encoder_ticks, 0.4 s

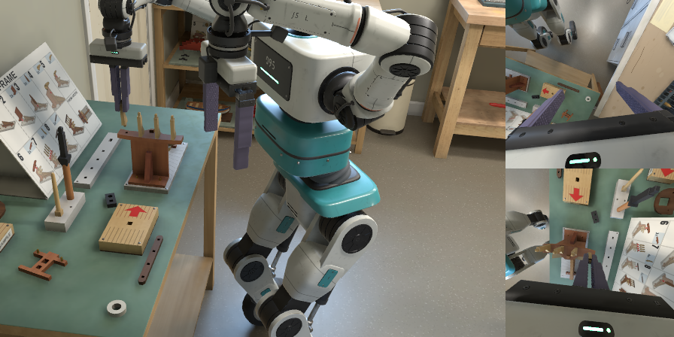R joints 113 35 -98 92 -72 95 -3, 478 -168 223, 1 0 -100, 86 -52 1, 8. L joints -18 136 37 87 133 -101 24, 407 345 379, 0 0 -100, 0 100 0, 128. Torso joints 326. Base. Camera 742 1129 864, -38 -76 -53, -91 42 6
3331,2451,933,3097,1231,3123,2017,8,1845,3591,2474,3036,3564,893,2319,128,326,0,0,2048

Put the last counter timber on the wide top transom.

3318,2454,927,3108,1223,3111,2027,0,1845,3591,2474,3036,3563,894,2319,128,326,0,0,2048
